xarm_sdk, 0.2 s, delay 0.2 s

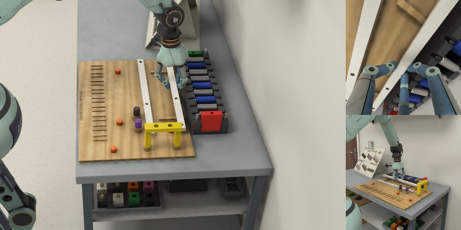R 574 133 900, 14 0 -99, 99 1 14, 19, tips 0 -21 147, 12 10 144, -12 10 144. Base. Camera 340 -1303 1951, 13 77 -63, 99 -11 6
arm.set_servo_cartesian([574.2, 133.2, 900.5, 172.2, 0.3, 90.7])
arm.set_gripper_position(112)
arm.move_thumb(0.0, -21.3, 146.8)
arm.move_index(11.7, 9.8, 144.2)
arm.move_middle(-12.1, 9.8, 144.1)
base.move(0.0, 0.0, 0.0)

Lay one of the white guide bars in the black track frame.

arm.set_servo_cartesian([599.0, 134.8, 956.8, 172.9, 0.0, 90.7])
arm.set_gripper_position(25)
arm.move_thumb(0.0, -9.5, 141.9)
arm.move_index(7.8, 1.9, 141.2)
arm.move_middle(-7.6, 3.0, 140.7)
base.move(-0.1, -0.1, 0.0)
